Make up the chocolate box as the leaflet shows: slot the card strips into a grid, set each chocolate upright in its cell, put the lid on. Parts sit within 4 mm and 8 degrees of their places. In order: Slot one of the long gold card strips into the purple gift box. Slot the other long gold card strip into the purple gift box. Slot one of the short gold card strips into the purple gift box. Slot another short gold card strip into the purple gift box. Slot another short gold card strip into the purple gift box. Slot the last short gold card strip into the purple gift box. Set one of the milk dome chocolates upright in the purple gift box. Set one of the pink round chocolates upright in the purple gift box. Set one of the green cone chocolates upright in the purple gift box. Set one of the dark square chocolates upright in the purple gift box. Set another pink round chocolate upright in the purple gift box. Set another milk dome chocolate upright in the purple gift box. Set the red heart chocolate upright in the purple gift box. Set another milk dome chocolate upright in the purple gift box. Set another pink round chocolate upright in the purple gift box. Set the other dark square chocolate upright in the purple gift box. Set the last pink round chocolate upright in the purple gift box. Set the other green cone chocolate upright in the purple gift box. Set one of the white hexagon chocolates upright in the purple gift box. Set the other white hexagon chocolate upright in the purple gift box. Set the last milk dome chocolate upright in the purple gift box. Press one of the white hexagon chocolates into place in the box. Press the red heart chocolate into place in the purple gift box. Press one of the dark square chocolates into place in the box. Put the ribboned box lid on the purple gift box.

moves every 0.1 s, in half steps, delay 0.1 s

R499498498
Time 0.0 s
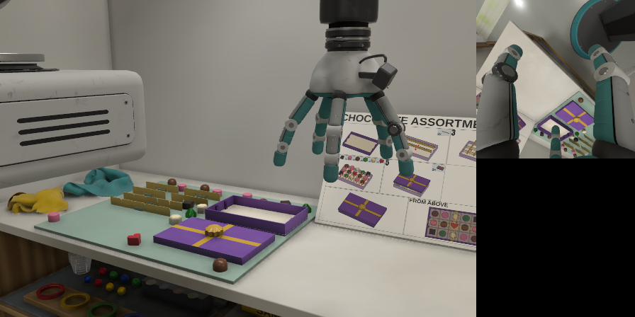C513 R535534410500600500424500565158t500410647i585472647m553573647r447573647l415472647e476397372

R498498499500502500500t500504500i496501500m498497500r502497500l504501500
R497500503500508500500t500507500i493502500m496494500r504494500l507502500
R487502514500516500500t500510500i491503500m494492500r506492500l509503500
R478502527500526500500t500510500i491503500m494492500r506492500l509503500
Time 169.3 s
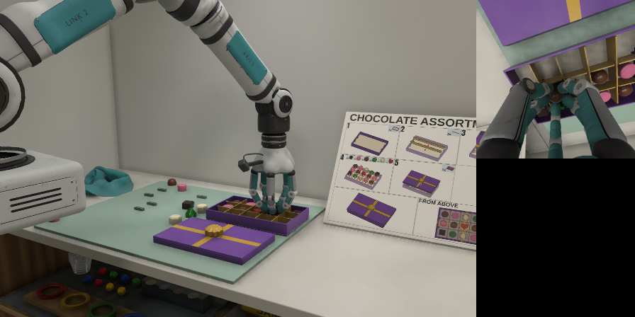C513 R519587515500600500522500598023t500480646i519493647m511516646r489515647l482494647e458461463

hold
R499496498t500499499m501501499r500501499
R499490498i501500500m501501500r500501500l499500500
R499486498t500497500i503499500m502502500r498503500l497499500
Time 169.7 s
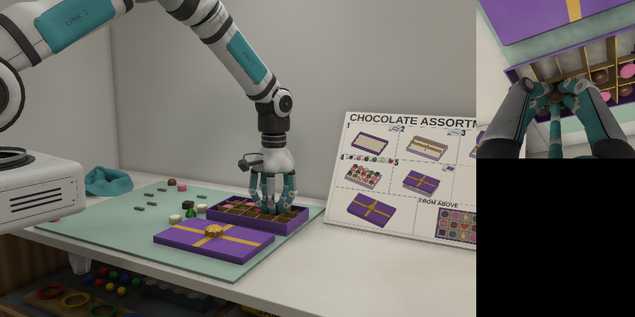C513 R519586515500600500522500598026t500479646i520493647m512517646r488517647l480494647e458460463

R499486498t500493500i507498499m504505500r495506500l493497499
R499486496t500490501i509497500m506508501r494508500l490497500
Rt500491501i509497500m506507501r494508500l491497500
Rm504505500
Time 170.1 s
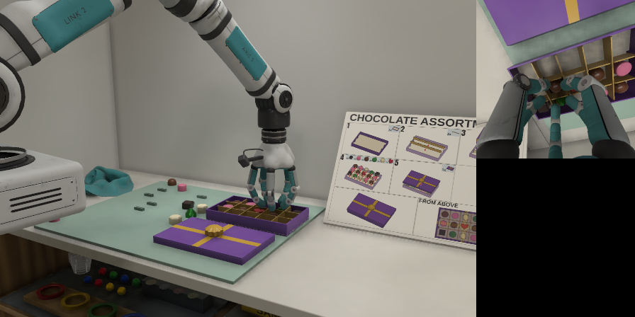C513 R519584515500600500522500598041t500470646i527491647m517523647r483523647l473491647e457459463

Rt500498500i503499500r498503500
hold
R498496501
R493490506
R485484514t500502500i498501500m499499500r501499500l502501500
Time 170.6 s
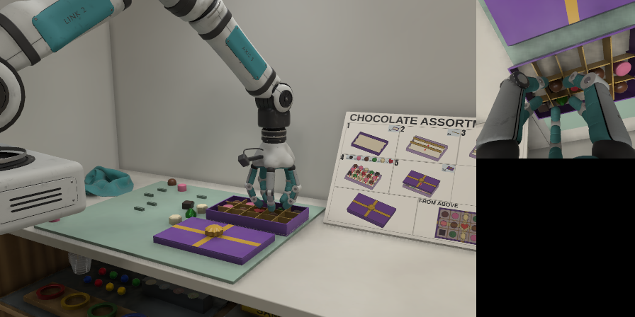C513 R518584515500600500522500598050t500467647i531490647m519526646r480527647l469490647e457459463

R466488536t500505500i495502500m497497500r503496500l505502500
R447494558t500505500
R433498574t500504500i496501500m497496500r503496500
R427498582t500503499i495501498m498496499r503496498l505501498
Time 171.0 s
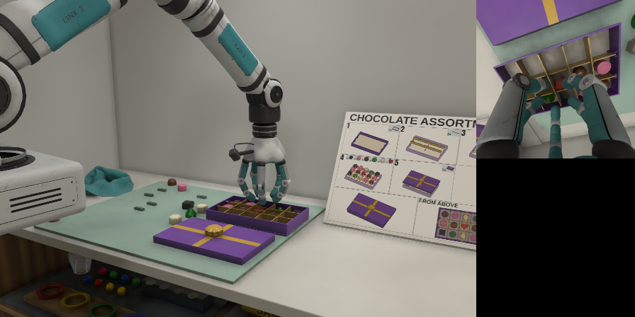C513 R512582523500600500522500598043t500471647i528491647m517524646r482524647l472491647e453458466

R426498585t500501500i499500500m500499500r501499500l501500500
R426498585m500500501
R425498583m500500501
R425498583
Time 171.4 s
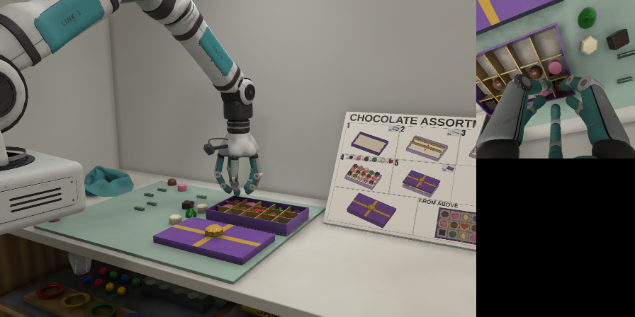C513 R496582541500600500522500598038t500473646i525492646m516522646r484522646l475492646e446460474

R425498583
R427498582
R428498584
R428498584
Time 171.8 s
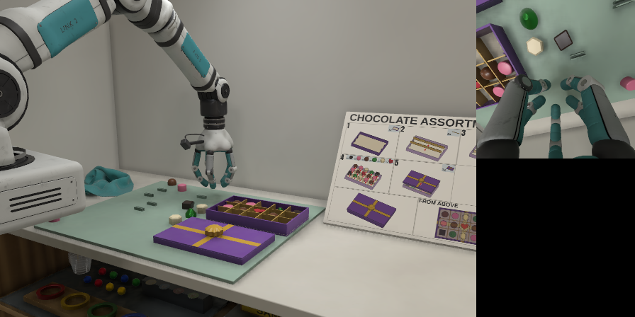C513 R480582559500600500522500598038t500473647i526491647m516522647r484522647l474492647e438465483

R425498583
R427498582
R432498577
R441498566
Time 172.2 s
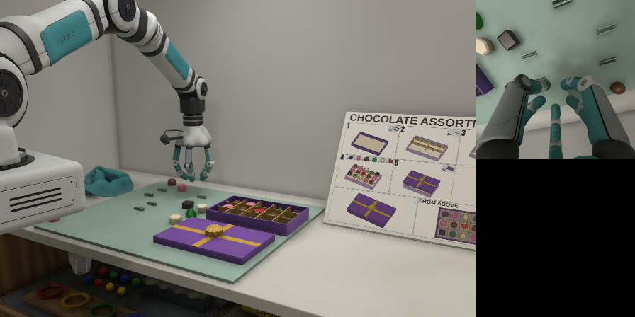C513 R462582579500600500522500598038t500473647i526491647m516522647r484522647l474492647e429477493

R460498544
R479500522
R491500506
hold
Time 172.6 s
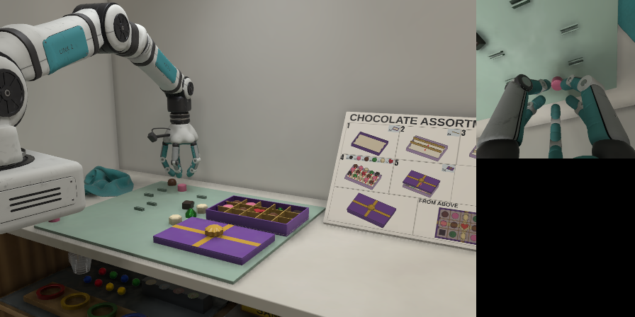C513 R454582588500600500522500598038t500473647i526491647m516522647r484522647l474492647e426483496

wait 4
R501496498
hold
R501496496
hold
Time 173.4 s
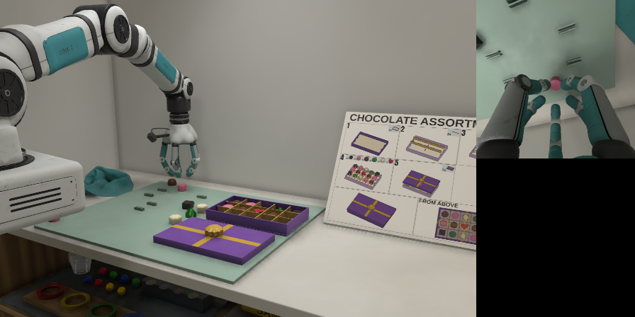C513 R454582588500600500522500598038t500473647i526491647m516522647r484522647l474492647e426483496

hold
R499506498
R499516498
R499532498
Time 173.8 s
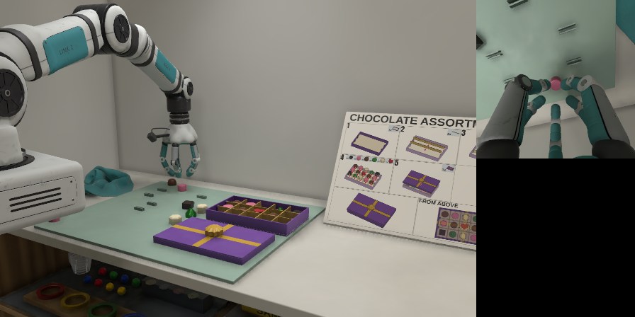C513 R454584588500600500522500598038t500473647i526491647m516522647r484522647l474492647e426484497

R499542498t500502500i498501500m498498500r501498500l502501500
R499538496t500505500i495502500m496495500r503496500l505502500
R499522496t500505500r503496500
R501508496t500505500i495502500m496495500r503496500l505501500
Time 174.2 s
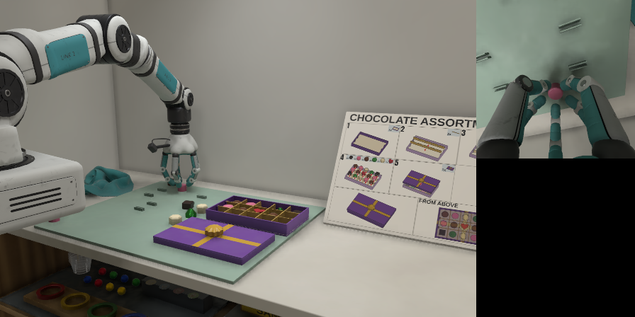C513 R454591588500600500522500598032t500477647i523493647m514519647r486520647l477493647e427488498

Rt500505500i495502500m496495500r503496500l505501500
Rt500505500i495502500m496495500r503496500l505501500
R499498498t500500499i494502500m499499499r503495500l501500500
Rt500503498i496501498m497495497r503497498l504502498
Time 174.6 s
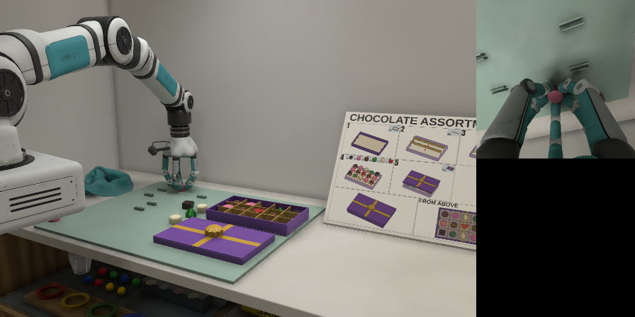C513 R454592588500600500522500598024t500480647i519494647m511516648r488517647l481494647e427489498

Rt500507496i492502495m494491494r505493495l509503495
Rt500509496i489504493m492489493r507491493l512504493
hold
R499496496
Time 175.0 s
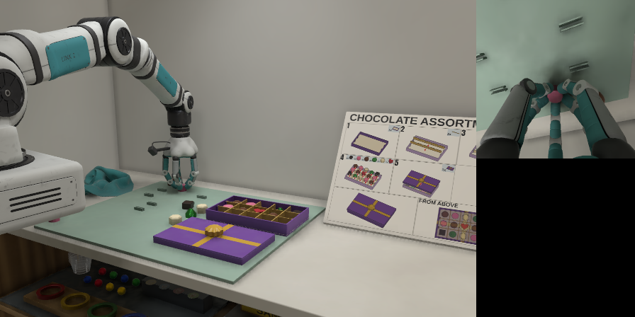C513 R454592588500600500522500598022t500481646i518494647m511515647r489515646l482494647e427489498

R499488496
R501476498
R503458495
R508444490
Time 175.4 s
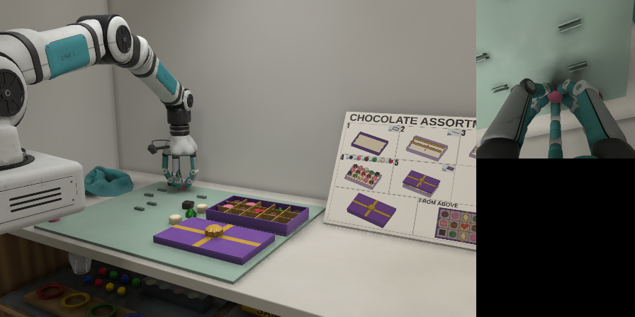C513 R454589588500600500522500598021t500481646i518494647m511515647r489515646l482494646e427486497

R520450476
R537468455
R555486437
R566494424
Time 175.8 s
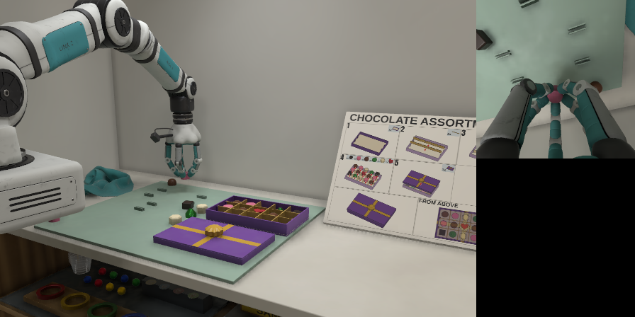C513 R460581582500600500522500598021t500481646i518494647m511515647r489515646l482494646e430475492

R571498418
R573496418
R573496418
R573498418
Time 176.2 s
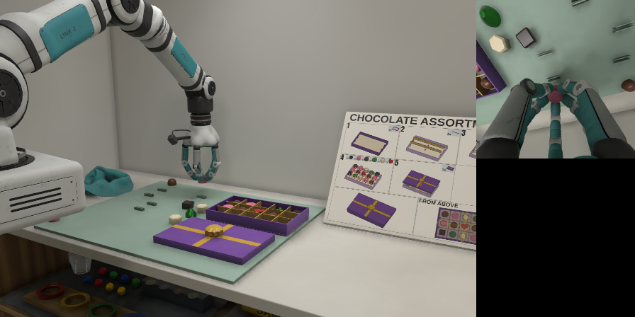C513 R475581565500600501522500598021t500481646i518494647m511515647r489515646l482494646e437466484

R573498418
R573498418
R572498416
R573498418
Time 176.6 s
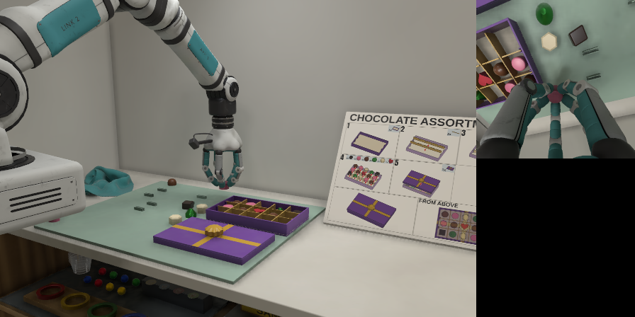C513 R491581548500600501522500598021t500481646i518494647m511515647r489515646l482494646e445461476

R573498418
R571498418
R573498418
R573498418
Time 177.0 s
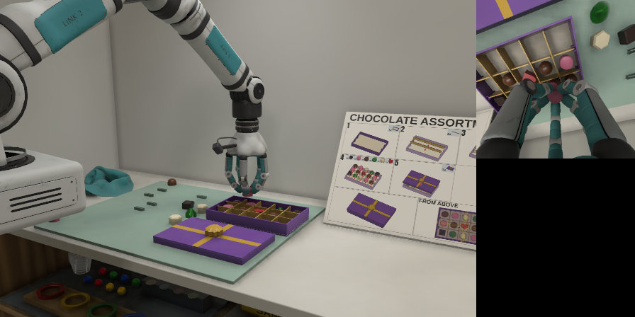C513 R507581532500600501522500598021t500481646i518494647m511515647r489515646l482494646e452459468

R573498418
R570500421
R558506432i489502494m493490494l511503495
R545510446
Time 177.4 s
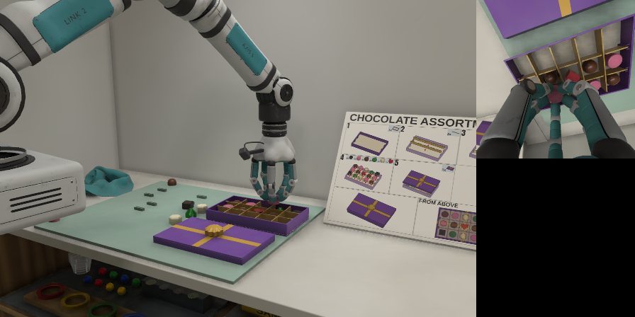C513 R521581517500600501522500598021t500481646i518494647m511515647r489515646l482494646e457459463

R526512468
R511510487
hold
R499498498
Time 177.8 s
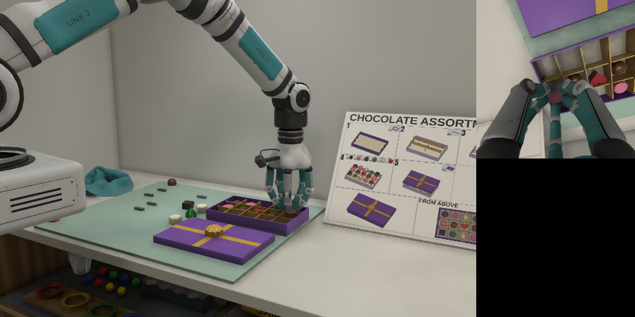C513 R528584510500600500522500598021t500481646i518494646m511515647r489515646l482494647e461461460

hold
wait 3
R498498501
hold
hold
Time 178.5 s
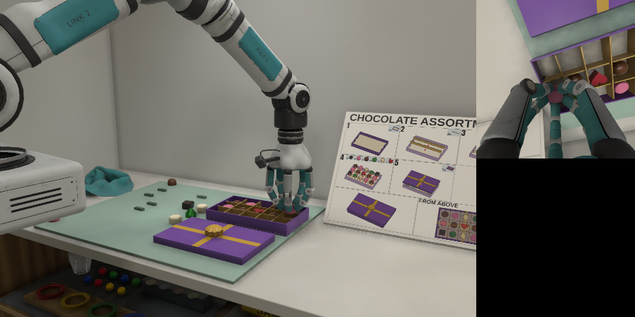C513 R528584510500600500522500598021t500481646i518494646m511515647r489515646l482494647e461461460

hold
R498504499
R496508499
R498512499
R499510498
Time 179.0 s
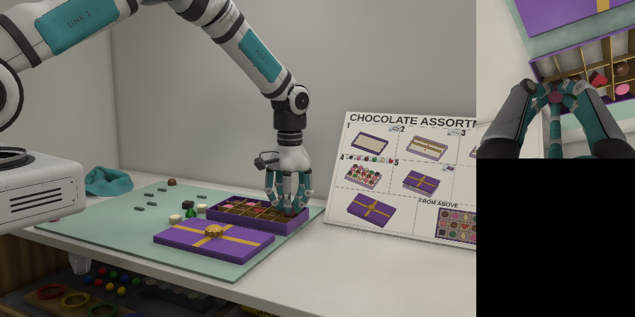C513 R527585510500600500522500598021t500481646i518494646m511515647r489515646l482494647e461462460

hold
Rt500506497i492502496m495492496r505494496l509503496
R498498499t500502499i497501499m498497499r502498499l503501499
Rt500499500i501500500m500501500r500501500l499500500
